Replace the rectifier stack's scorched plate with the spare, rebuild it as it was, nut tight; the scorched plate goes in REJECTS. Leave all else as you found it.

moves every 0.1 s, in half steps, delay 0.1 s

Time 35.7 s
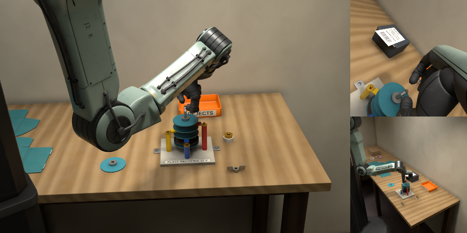C528 R503637515498600506462494592016t522532628i523582630m508553589r486548580e460595426

R502546501499500502500
R500530500
R498512499
R498502499
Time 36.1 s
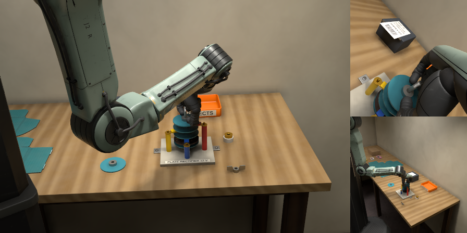C528 R504644515497600505462494592016t522532628i523582630m508553589r486548580e460595426

hold
Rt500502501i500498501
Rt500504501i500496501
Ri500495500
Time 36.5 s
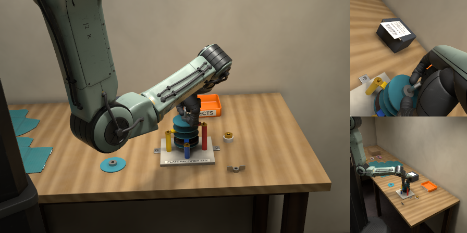C528 R504643515498600505462494592014t522533629i523580631m508553589r486548580e460595426

Rt500503500i501495500
Rt500502500i501495500
Rt500497500i501495500
Ri500495500
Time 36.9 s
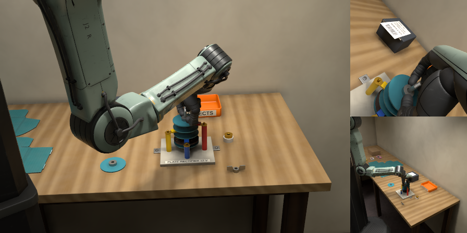C528 R503644515498600505462494592009t522535629i524574631m508553589r486548580e460595426

Rt500503499i500496498m500500499r500500499
Rt501510496i501492495m500500496r500500496
Rt502516494i503487492
Rm500500496r500500496
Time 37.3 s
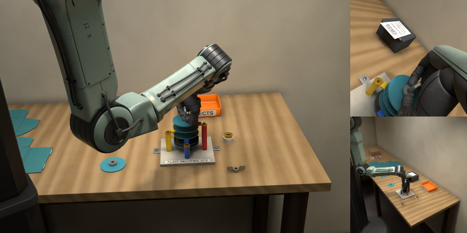C528 R503644515498600505462494592007t522536628i524572630m508553586r486549577e460595426

Rt502515494i503485493m500500496r500500497
Rm500500496r500500497
Ri502485492m500500496r500501497
Rm500500496r500501497
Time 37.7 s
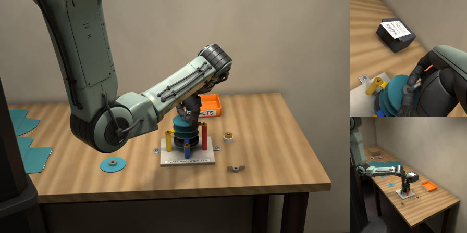C528 R504644515498600505462494592007t522537628i525572631m508553582r486549573e460595426

R500496500
R500478500t502515493m500500497r500501497
R500456500
R500440500m500501498r500501497
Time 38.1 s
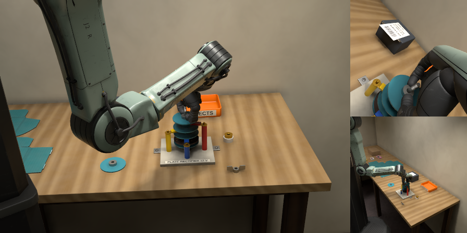C528 R504639515498600505462494592007t522537629i524572631m508553577r486550569e460595426

R504434505498502499500
R516442513492504498500
R532462529489508496500
R555494549492516498500
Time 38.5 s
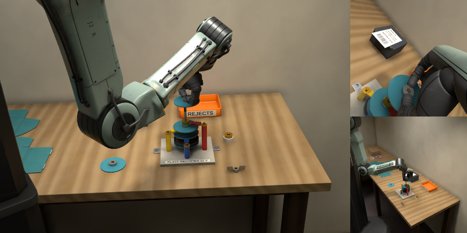C528 R507627518500600501465499594007t523537629i524572631m508554576r486551568e465594432

R573522559497520501500
R575540559502518501500
R570554555503516499500
R566564550501516498500
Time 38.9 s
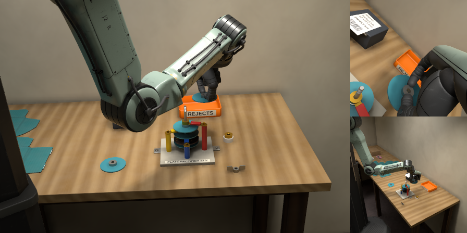C528 R523635530499600499478500598007t523537629i524572631m508554576r486551568e475591442

R561570547501514498500
R555574544502514496500
R552574542502512496500
R548568538501510498500
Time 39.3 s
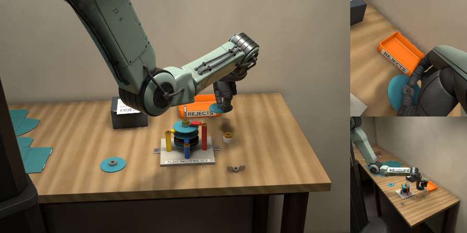C528 R534649539499600499487501599007t523537629i524572631m508554576r486551568e482588448

R543560533503510499500
R537558528504510497500
R529554523502508496500
R519548515
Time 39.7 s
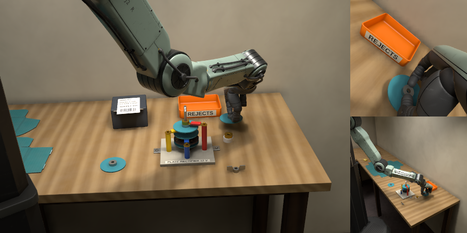C528 R543662547499600499494501600007t523537629i524572631m508554576r486551568e491582458

R509540505501502498500
R503526499501502498500
R499510497
hold
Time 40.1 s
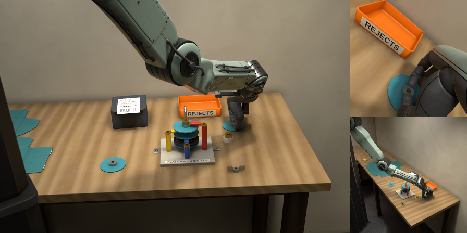C528 R545669548500600500496500600007t523537629i524572630m508554576r486551568e496577462

hold
R500502500
hold
Rt501511495i502489495r500501500
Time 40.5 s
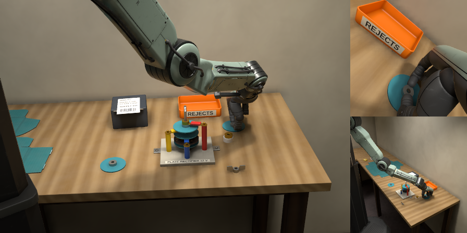C528 R545669548500600500496500600007t523537629i524572630m508554576r486551568e496578462

Rt500503499i500497499r500501500
R500502500t500499500i500501500r500499500
Rr500499500
Rt500499500i500501500
Rt500499500i500501500
Rt500496500i499504500
Rt500493500i499508500m500499504r500499504
Rt500495500i499509500m500499508r500499506
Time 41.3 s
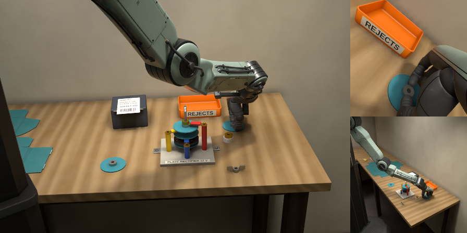C528 R545670548500600500496500600011t523534629i524574630m508554576r486550568e496577462

Rt500499500i499508501m500498509r501498508
R500494500t500503500m500500507r500499507
R496472498500502500500m500500505r500499506
R490452492500504500500i500499500
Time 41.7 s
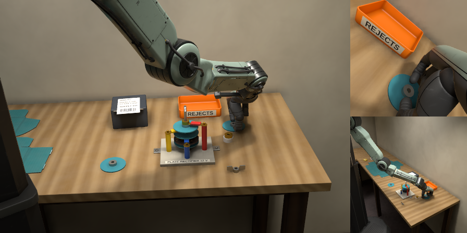C528 R545668548500600500496500600018t523531629i523584631m508552587r486548577e494579461

R481448485500508500500i500497500m500500502
R471454477500512500500i500496500
R469458474502514501500
R466454470502516501500
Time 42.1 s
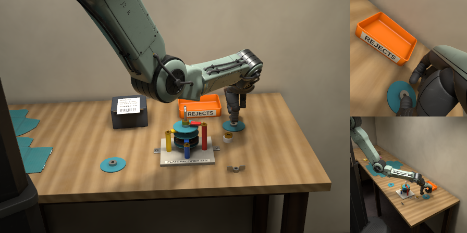C528 R540658544500600500503500600015t523532629i523581631m508552589r486548579e484587451

R461448467500518500500
R458444465500518500500
R452440462500520500500
R448436458502522501500
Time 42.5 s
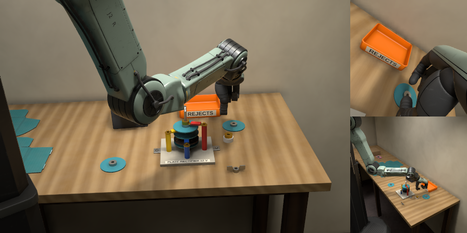C528 R532646537501600502517498599015t523532629i523580631m508552589r486548579e472592440

R444438453502526501500
R439442448500528500500
R433452447500530500500
R433464447502534501500
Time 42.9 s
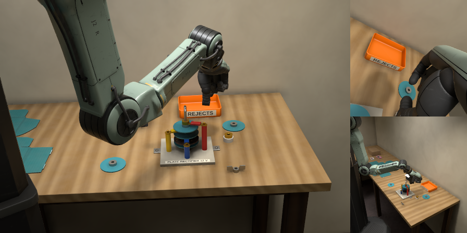C528 R519632526502600503537497593015t523532629i523580631m508552589r486548579e458595426

R436478446502536501500
R439494448502536501500
R458526465500524500500
R481560485
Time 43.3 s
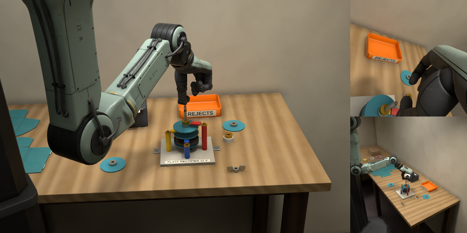C528 R506628516503600504558495581015t523532629i523580631m508552589r486548579e450595414

R495572497500502500500
R499566502
R500548500
R499534497
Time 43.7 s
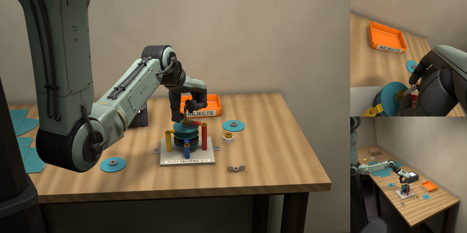C528 R504643514503600504561495579015t523532629i523580631m508552589r486548579e448594408

R498520499
R500506500
hold
Rt499499500i500499500
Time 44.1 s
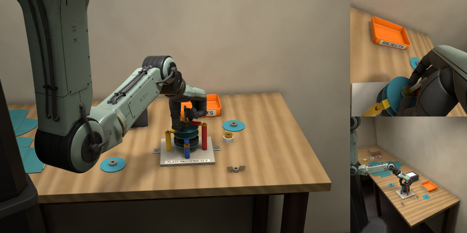C528 R504647514503600504561495579015t523532629i523580631m508552589r486548579e448594408

Rt500503500i501495500
hold
Rt500504500i501495500
Rt500503500i501495500
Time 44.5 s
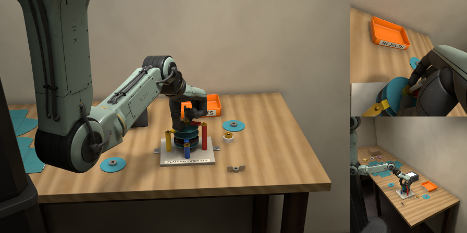C528 R504647514503600504561495579010t523535629i524576631m508552589r486548579e448594408

Ri500495500
Ri500495500
Rt500501498i500497498
Rt500505497i501494496m500500497r500501497
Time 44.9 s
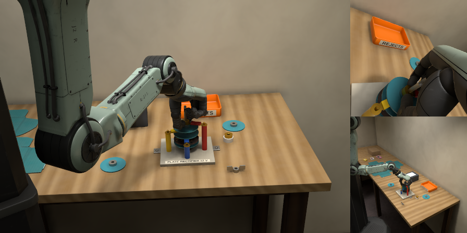C528 R504647514503600504561495579007t522536629i524572631m508552589r486548579e448594408

Rt501510495i502491494m500500496r500500496
hold
Rt501511496i502490495m500500496r500500497
Rm500500496r500500497
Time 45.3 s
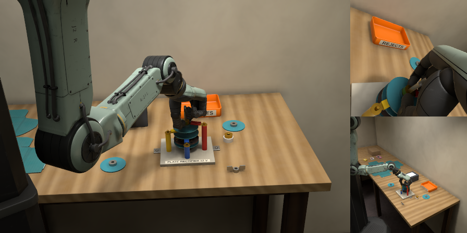C528 R504647514503600504561495579005t522537628i524572630m508552585r486548576e448594408

Rt501510496m500500496r500500497
Rm500500496r500501497
Rm500500496r500501497
R500488500
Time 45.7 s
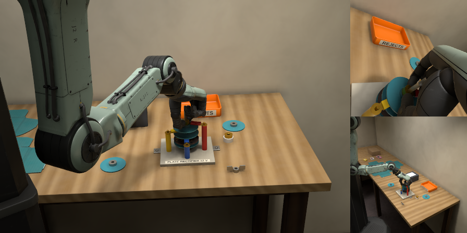C528 R504647514503600504561495579005t522537628i524572630m508552580r486549572e448594408

R500472500m500501497r500501497
R500454500
R500442500
R503432499m500501499r500502499
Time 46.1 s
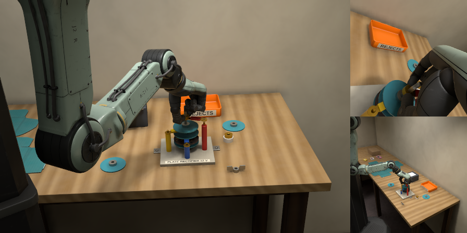C528 R504639514503600504561495579006t522537628i524572630m508553576r486550569e448594409

R508428498
R536450485
R570484468
R589512458
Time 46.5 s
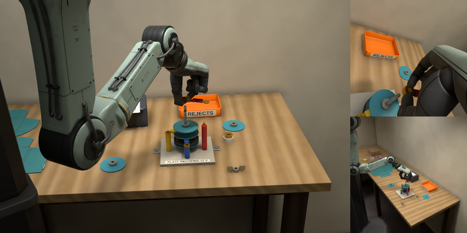C528 R509627511503600504561495579006t522537628i524572630m508554576r486552568e449595412

R591526459
R586540461
R580552462
R577560465
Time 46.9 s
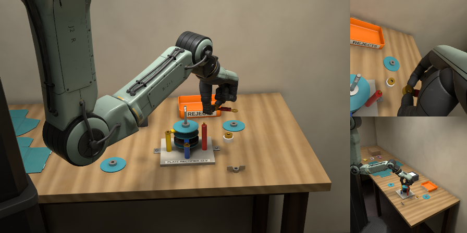C528 R529634502502600504561495579006t522537628i524572630m508554576r486552568e450595418

R571566466
R569570467
R569572467
R568572469
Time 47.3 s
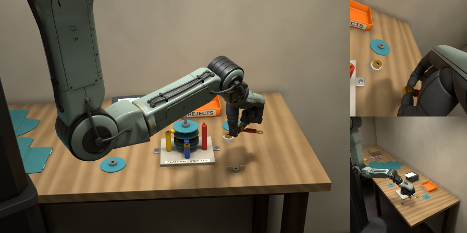C528 R545649494502600504561495579006t522537628i524572630m508554576r486552568e456595422

R565572470
R553564474
R537554482
R521544491
